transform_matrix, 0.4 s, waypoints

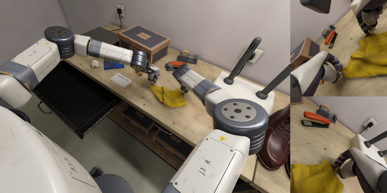R 725 -64 940, 0 0 -100, 98 -21 0, 5, tips 15 37 125, 23 58 125, 6 57 125, -10 41 64, -21 40 58. L 671 122 944, 0 0 -100, -100 10 0, 8, tips 15 -36 124, 24 -58 125, 6 -59 125, -10 -40 66, -21 -39 60. Base. Camera 166 -186 1510, 52 37 -77, 61 -79 3
right matrix: 0.210 0.978 0.000 0.725 0.978 -0.210 0.002 -0.064 0.002 0.000 -1.000 0.940; gripper: 0.005; thumb: 0.015 0.037 0.125; index: 0.023 0.058 0.125; middle: 0.006 0.057 0.125; ring: -0.010 0.041 0.064; little: -0.021 0.040 0.058
left matrix: -0.096 -0.995 0.001 0.671 -0.995 0.096 0.003 0.122 -0.003 -0.001 -1.000 0.944; gripper: 0.008; thumb: 0.015 -0.036 0.124; index: 0.024 -0.058 0.125; middle: 0.006 -0.059 0.125; ring: -0.010 -0.040 0.066; little: -0.021 -0.039 0.060
base: 0.000 0.000 0.000

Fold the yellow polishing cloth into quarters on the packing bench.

right matrix: 0.202 0.979 0.000 0.725 0.979 -0.202 0.002 -0.064 0.002 0.000 -1.000 0.940; gripper: 0.004; thumb: 0.015 0.038 0.125; middle: 0.006 0.056 0.125
left matrix: -0.105 -0.994 0.002 0.672 -0.994 0.105 0.003 0.123 -0.003 -0.001 -1.000 0.945; thumb: 0.015 -0.035 0.124; little: -0.021 -0.039 0.059
